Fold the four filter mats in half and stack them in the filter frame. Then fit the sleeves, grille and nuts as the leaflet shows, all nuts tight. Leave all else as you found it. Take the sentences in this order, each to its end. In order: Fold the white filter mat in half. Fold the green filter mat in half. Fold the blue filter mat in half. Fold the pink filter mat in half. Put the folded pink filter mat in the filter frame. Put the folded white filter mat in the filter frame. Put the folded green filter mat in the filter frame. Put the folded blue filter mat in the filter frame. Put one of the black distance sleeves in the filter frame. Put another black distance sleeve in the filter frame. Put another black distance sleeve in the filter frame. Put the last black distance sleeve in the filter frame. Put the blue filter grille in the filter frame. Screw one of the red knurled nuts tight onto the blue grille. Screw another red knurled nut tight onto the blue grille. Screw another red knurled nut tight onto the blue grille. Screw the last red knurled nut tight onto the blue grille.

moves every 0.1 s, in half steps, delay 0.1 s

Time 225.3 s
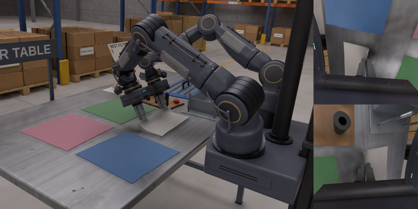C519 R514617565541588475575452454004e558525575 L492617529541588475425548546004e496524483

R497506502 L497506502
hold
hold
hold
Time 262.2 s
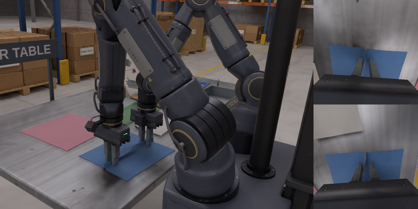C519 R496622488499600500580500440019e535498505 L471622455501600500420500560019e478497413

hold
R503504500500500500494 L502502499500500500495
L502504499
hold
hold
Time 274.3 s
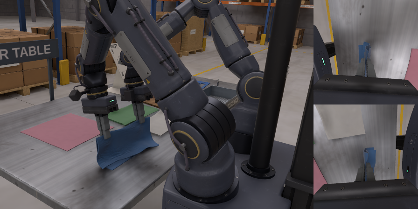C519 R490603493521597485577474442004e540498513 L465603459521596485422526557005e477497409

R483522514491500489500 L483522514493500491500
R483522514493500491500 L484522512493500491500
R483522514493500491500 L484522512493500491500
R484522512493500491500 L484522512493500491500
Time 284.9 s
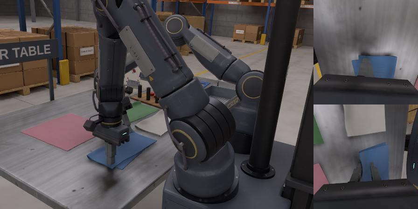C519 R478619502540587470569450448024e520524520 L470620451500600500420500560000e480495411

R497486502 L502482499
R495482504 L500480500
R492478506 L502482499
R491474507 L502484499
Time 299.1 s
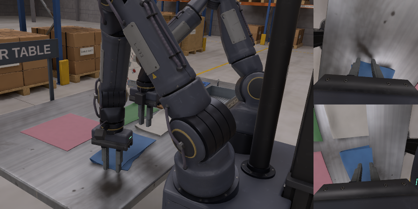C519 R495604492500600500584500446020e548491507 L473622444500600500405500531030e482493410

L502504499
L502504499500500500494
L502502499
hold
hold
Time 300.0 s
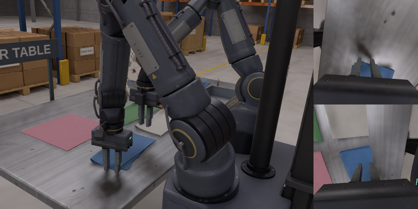C519 R495604492500600500584500446020e548491507 L473622444500600500405500531022e482494410

L502502499
hold
L502502499500500500495
hold
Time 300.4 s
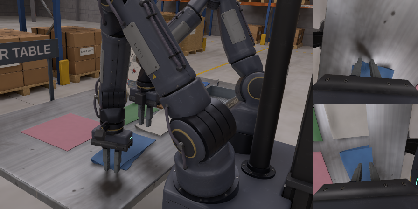C519 R495604492500600500584500446020e548491507 L472622444500600500405500531017e482494410

hold
hold
L502504499500500500497
hold
L502502499
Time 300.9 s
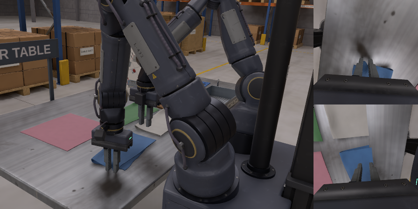C519 R495604492500600500584500446020e548491507 L472622444500600500405500531014e482494410

hold
L502502499500500500496
hold
hold
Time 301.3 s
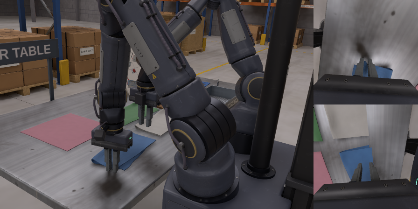C519 R495604492500600500584500446020e548491507 L472622444500600500405500531011e482494410

hold
L502504499498500501497
hold
hold
L502502499
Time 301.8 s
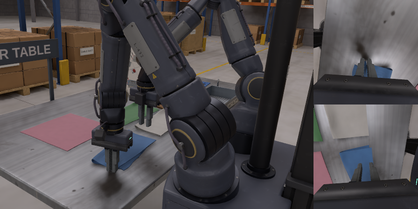C519 R495604492500600500584500446020e548491507 L472622444500600500405500531008e482494410

L502502499500500500497
hold
L503504500500500500503
hold
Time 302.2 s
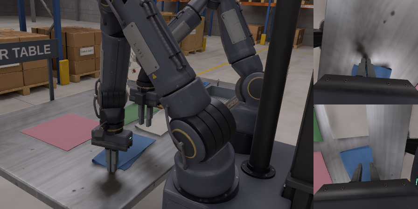C519 R495604492500600500584500446020e548491507 L472622444500600500405500531004e482494410

L502502499500500500495
hold
hold
hold
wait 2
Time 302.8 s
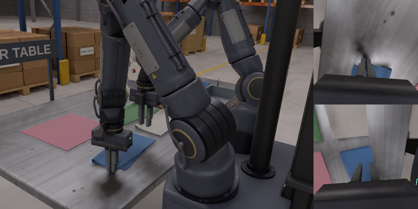C519 R495604492500600500584500446020e548491507 L472622444500600500405500531004e482494410

hold
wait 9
L502498499
L500490500
L501484502
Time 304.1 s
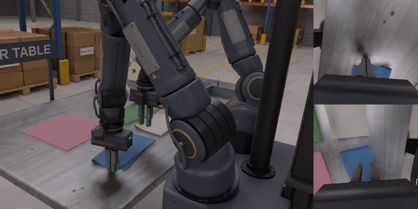C519 R495604492500600500584500446020e548491507 L472622444500600500405500531003e482493410

L500478503500498500500
L497476502
L497474502
L497474502
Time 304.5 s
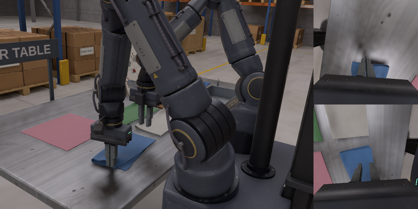C519 R495604492500600500584500446020e549491507 L472618445500600500405500530003e484492407

L498476501
L498480501
L500484503
hold
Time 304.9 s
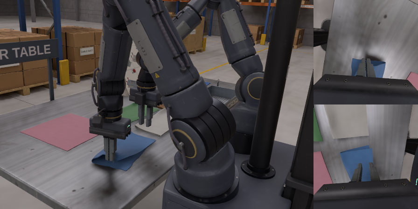C519 R495604492500600500584500446020e548491507 L471613445500600500405500530003e486490403

hold
hold
R503498500 L498494501
R504496499503500500497 L496488501
R507492499 L492484503498502501500
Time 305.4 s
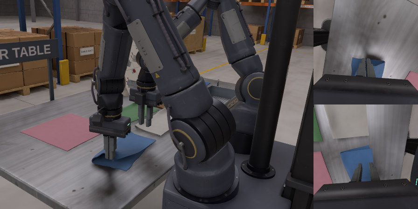C519 R495604492500600500584500446020e549491507 L471612446500600500405500530003e486490402

R507492499500500500500 L494484505498504501500
R507492499 L491484507500504500500
R509492498500500500497 L488482507
R510490497 L488480507500504500500
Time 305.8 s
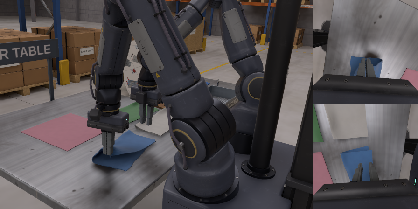C519 R496603492500600500584500446017e550490506 L469609447500600500405500532003e487489401

R510490497 L487480510
R509488498 L485482510500504500500
R508488497500500500496 L483482511500504500500
R509488495 L481482512500506500500
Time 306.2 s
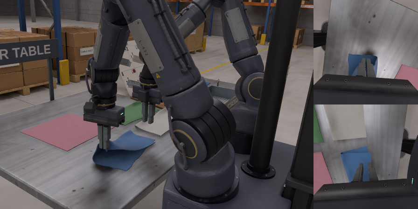C519 R497601492500600501584500446014e552489506 L465605449500600500406500534003e487489400

R511490494 L481484512
R511490494 L479484512501504502500
R509490495500500500497 L477484513501506502500
R509490495 L479488512
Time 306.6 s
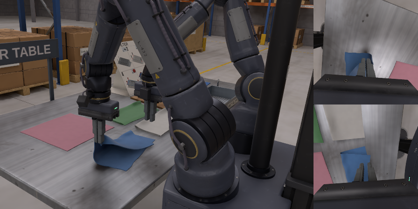C519 R499599491500600501584500446010e555488506 L461602451500600500407500537003e486490400

R511490494500500500495 L479492512500504500500
R511490494 L479494512500504500500
R509490495 L479494512500506500500
R508490494 L480496510
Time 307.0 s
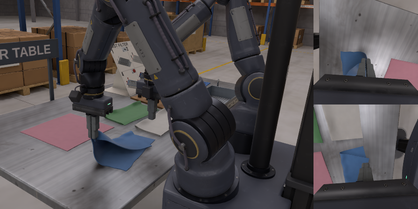C519 R501597490500600501584500446000e557487506 L456600454500600500408500540003e484491401

R508492494 L483496511500504500500
R506492495 L483496511500504500500
R508492497 L485498510501504502500
R508494497 L486498508
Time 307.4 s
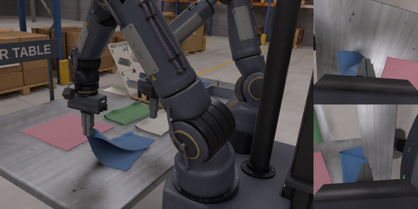C519 R502595489500600501584500446000e559486505 L452599456500600500410500543003e482492403

R508494497 L489498506500502500500
hold
L498500501500502500500
hold
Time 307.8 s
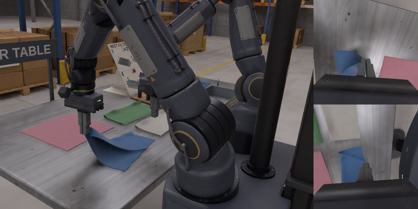C519 R503594488500600501584500446000e561485505 L449599458500600500410500544003e481493404

hold
L502498499
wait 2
L506498498
L511498494
L515498493500498500500
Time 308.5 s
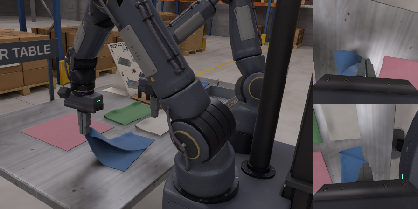C519 R503594488500600501584500446000e561486505 L449599458500600500411500545003e481493404

L515500493
L517500492500498500500
L518502491
L518502491500498500500
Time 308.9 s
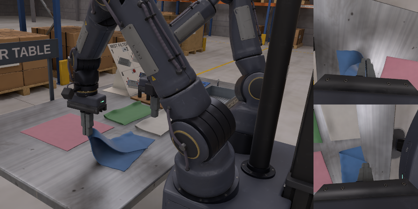C519 R503594488500600501584500446000e561486505 L452600456500600500410500544003e482492402

L519502492500498500500
L519502492500496500500
L521502491
L523502490500498500500
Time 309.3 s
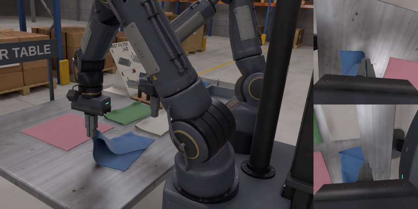C519 R503594488500600501584500446000e561486505 L456600455500600500409500542003e484491401

L523504490500498500500
L523504490500496500500
L524506489500496500500
L523506490500496500500
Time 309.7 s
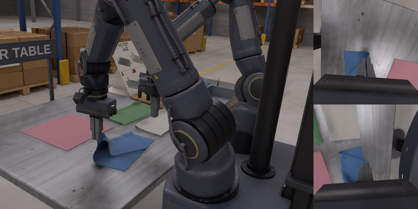C519 R503594488500600501584500446000e561486505 L460601453500600500408500540003e485490400

L524510489500496500500
L524510489500496500500
L523510490500496500500
L523512490500496500500
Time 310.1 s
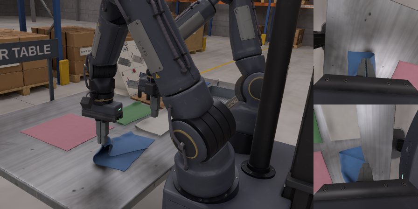C519 R503594488500600501584500446000e560486505 L465603451500600500407500537003e487489400

L523514490500496500500
L523514490500496500500
L518512491500496500500
L518512491500496500500
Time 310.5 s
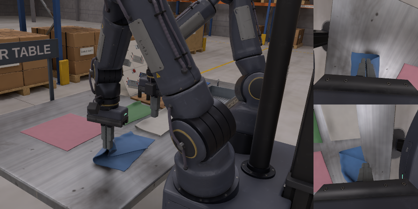C519 R503594488500600501584500446000e560486505 L469606449500600500406500534003e488489400

L517514492500496500500
L517514492
L517514492500496500500
L515514493
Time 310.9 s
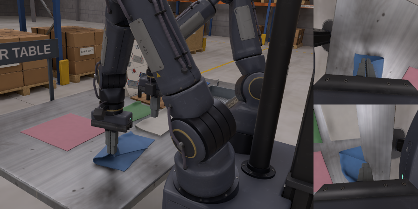C519 R503594488500600501584500446000e560486505 L472609447500600500405500532003e488489401

L513514494
L513514494500498500500
L512514493
L509512495500498500500
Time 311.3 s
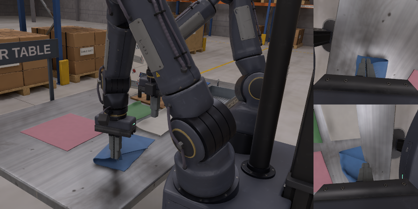C519 R503594488500600501584500446000e560486505 L475612446500600500405500530003e487489403

L509512495500498500500
L509512495
L509510495
hold
